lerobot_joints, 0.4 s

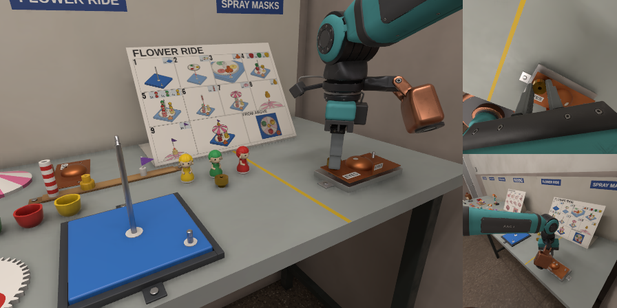R joints 10 10 100 0 69 126, 735 -121 43, 0 0 -100, 70 -72 0, 24. Camera 347 283 263, 85 -39 -36, -43 -90 -3
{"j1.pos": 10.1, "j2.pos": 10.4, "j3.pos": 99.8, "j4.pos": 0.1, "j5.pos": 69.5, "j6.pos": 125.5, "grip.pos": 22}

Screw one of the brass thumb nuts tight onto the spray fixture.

{"j1.pos": 10.1, "j2.pos": 10.7, "j3.pos": 99.4, "j4.pos": -0.1, "j5.pos": 69.8, "j6.pos": 167.4, "grip.pos": 0}
